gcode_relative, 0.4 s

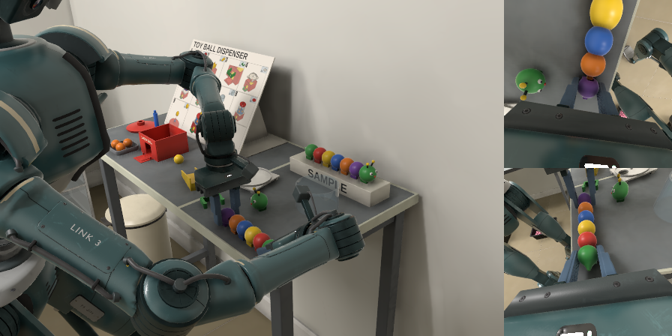R 438 -4 23, -50 67 -54, 80 60 1, 33. L 349 133 21, 1 -1 -100, -85 -53 -1, 34. Base. Camera 406 -790 574, 0 90 -43, 100 -3 -5

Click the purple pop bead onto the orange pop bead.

T1 G91 G1 X-3.7 Y5.8 Z0.3 A0.6 B0.3 C0.6 S0.0
T2 G91 G1 X6.5 Y-10.3 Z1.5 A-0.7 B-0.2 C-0.2 S0.0
